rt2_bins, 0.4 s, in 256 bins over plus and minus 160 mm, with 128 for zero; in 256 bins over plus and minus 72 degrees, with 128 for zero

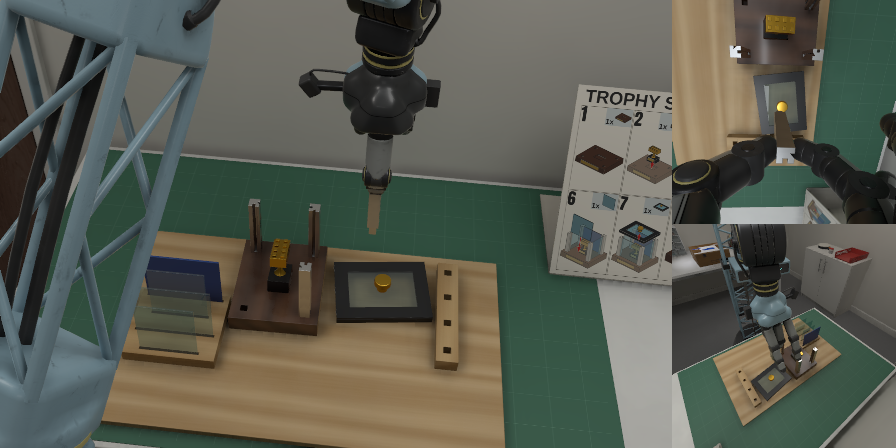R 729 -130 266, 6 1 -100, 98 16 6, 9, tips 0 -17 175, 30 95 176, 0 15 178, -30 102 174. Camera -83 -277 963, 70 17 -70, 27 -96 3

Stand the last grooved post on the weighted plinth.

0 85 199 119 129 128 129 255 128 128 128 128 128 128 128 128 128 128 128 128
